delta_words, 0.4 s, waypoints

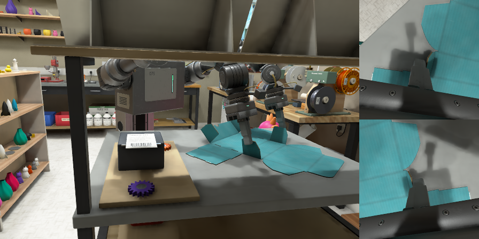R 221 227 702, 24 94 -24, -69 -1 -72, 0. L 415 227 905, 25 94 -23, -69 1 -72, 0. Base. Camera 289, 1 23 97, 100 -3 0

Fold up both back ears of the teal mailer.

R right 33 down 6 away 32 tipaway 0 L left 30 down 6 near 35 tipaway 0 B500500500
